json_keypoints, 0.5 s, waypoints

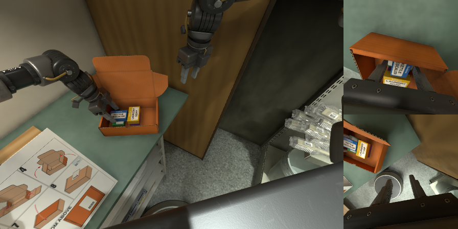R 543 -183 1028, 7 10 -99, 43 -90 -6, 43. L 596 143 837, -6 -33 -94, 98 -18 0, 64. Base. Camera 123 -17 1387, 59 -14 -80, -23 -97 0
{"right": {"points": [534.6, -194.9, 1146.7, 529.6, -154.8, 1029.3, 556.8, -212.0, 1025.7]}, "left": {"points": [602.4, 183.2, 949.5, 637.0, 135.8, 836.7, 554.2, 150.6, 836.4]}, "base": [0.0, 0.0, 0.000]}

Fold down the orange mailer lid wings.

{"right": {"points": [534.1, -194.6, 1147.0, 529.1, -154.6, 1029.6, 556.3, -211.7, 1026.1]}, "left": {"points": [598.4, 190.1, 1013.4, 626.3, 141.9, 900.3, 552.2, 163.4, 899.2]}}
